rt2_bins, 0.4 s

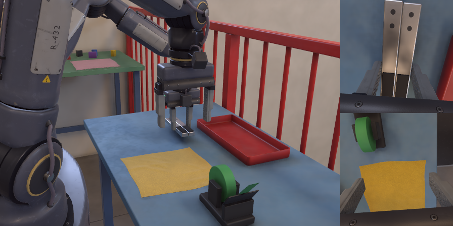R 395 -75 201, 0 0 -100, -100 0 0, 96. L 522 264 43, 0 -1 -100, 100 4 0, 43. Base. Camera 117 -747 474, 32 89 -34, 94 -34 0

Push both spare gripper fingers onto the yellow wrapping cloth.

0 96 146 89 128 128 128 187 126 42 133 129 127 124 246 128 128 128
